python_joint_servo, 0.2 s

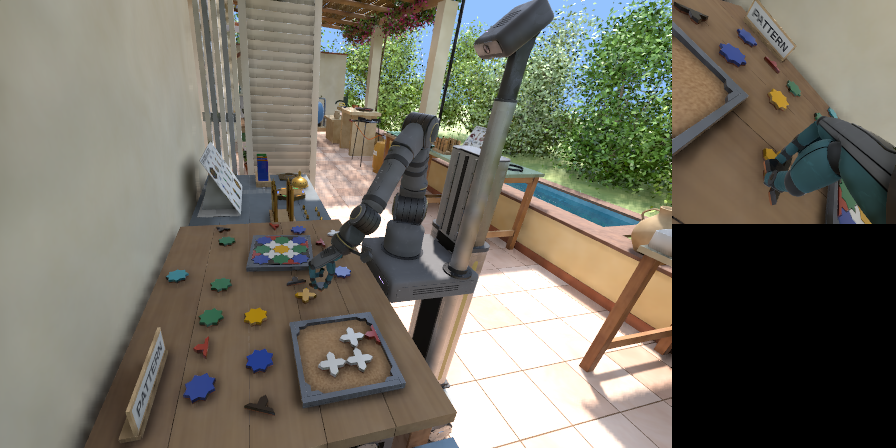R joints -64 6 -25 131 -57 27 92, 394 197 56, 0 -1 -100, 100 -6 0, 5, tips 13 26 105, 13 51 106, 5 37 57. Torso joints 525. Base. Camera 547 849 561, -24 -87 -43, -97 24 7
arm.servo_j([-1.121, 0.098, -0.433, 2.286, -0.995, 0.473, 1.600])
arm.gripper.move(0.005)
arm.move_thumb(0.013, 0.026, 0.105)
arm.move_index(0.013, 0.051, 0.106)
arm.move_middle(0.005, 0.037, 0.057)
torso.move(0.525)
base.move(0.000, 0.000, 0.000)

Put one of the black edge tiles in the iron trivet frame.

arm.servo_j([-1.209, 0.187, -0.333, 2.182, -0.932, 0.559, 1.664])
arm.gripper.move(0.000)
arm.move_thumb(0.014, 0.035, 0.103)
arm.move_index(0.014, 0.043, 0.104)
arm.move_middle(0.005, 0.037, 0.056)
base.move(0.000, 0.000, -0.001)
